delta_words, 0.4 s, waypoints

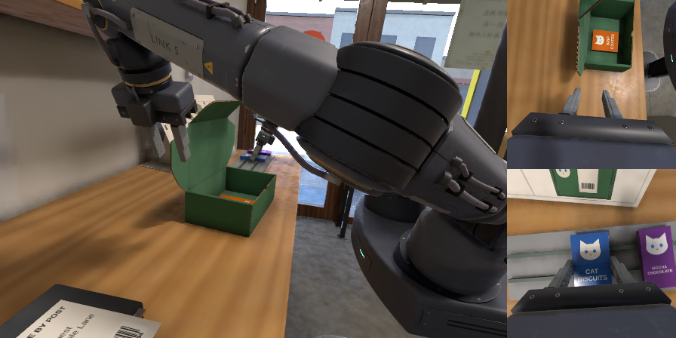R 30 273 1148, -35 93 8, 22 0 98, 69. L -134 114 458, 13 90 42, 96 0 -29, 40. Base. Camera 1125, 2 28 96, 100 -9 0

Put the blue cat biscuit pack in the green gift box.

R left 1 up 35 near 3 tipaway 0 close 6 L right 0 B500500500
